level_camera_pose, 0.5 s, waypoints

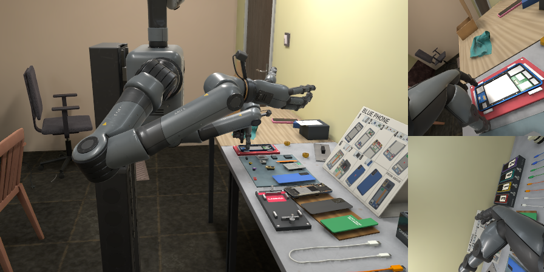R 241 178 1035, 59 -17 79, 77 42 -48, 96, tips 17 -13 122, 29 106 123, 6 107 125, -18 107 121. L 184 563 1622, 2 100 -6, 29 -6 -96, 55, tips 17 2 124, 28 -97 125, 6 -43 75, -13 -40 66. Base. Camera 610, 0 31 95, 100 -1 0
R560544509559483579577542452096t500500500i500500500m500500500r500500500 L546641655502600494529494404055t500500500i500500500m500500500r500500500 B500500500

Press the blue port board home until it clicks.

L547640649504599488529487405055t500501500i500502500
